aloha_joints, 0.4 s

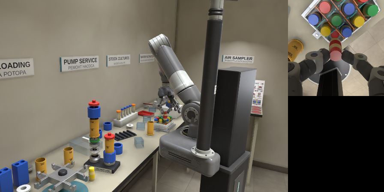R joints -4 37 -54 101 13 69 37, 487 -332 149, -2 -2 -100, -48 -88 3, 19, tips 0 -23 176, 30 94 176, 0 19 178, -30 94 176. Torso joints 695. Base. Camera -425 909 595, 66 -72 -22, -74 -68 3
[-0.067, 0.651, -0.951, 1.770, 0.235, 1.213, 0.650, 0.12, 0.000, -0.023, 0.176, 0.030, 0.094, 0.176, 0.000, 0.019, 0.178, -0.030, 0.094, 0.176, 0.695, 0.000, 0.000, 0.000]

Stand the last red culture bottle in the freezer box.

[-0.058, 0.668, -0.939, 1.780, 0.267, 1.174, 0.650, 0.03, 0.000, -0.014, 0.173, 0.030, 0.094, 0.176, 0.000, 0.007, 0.173, -0.030, 0.094, 0.176, 0.696, 0.000, 0.000, 0.000]
